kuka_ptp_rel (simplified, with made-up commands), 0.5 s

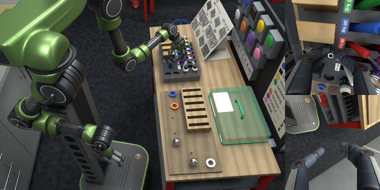R joints 3 -50 138 0 -108 0, 170 -224 957, 35 -2 -94, 94 -4 35, 40, tips 0 -29 145, 12 28 146, -12 28 146. L joints 56 3 96 23 -74 138, 351 555 923, -10 -6 -99, 96 25 -11, 13, tips 0 16 145, 12 -14 146, -12 -14 146. Torso joints 769. Base. Camera 468 -673 2077, -18 60 -78, 98 21 -6

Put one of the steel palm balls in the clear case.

R: PTP_REL {A1 0.13, A2 0.00, A3 0.00, A4 -0.03, A5 0.01, A6 -0.13}
R: GRIP(39.8)
L: PTP_REL {A1 -1.70, A2 -0.66, A3 11.72, A4 3.01, A5 -12.26, A6 -0.77}
L: GRIP(45.8)
L: SET_thumb({thumb_x 0.0, thumb_y 16.8, thumb_z 0.6})
L: SET_index({index_x 0.0, index_y -16.7, index_z 0.2})
L: SET_middle({middle_x 0.0, middle_y -15.9, middle_z -0.3})
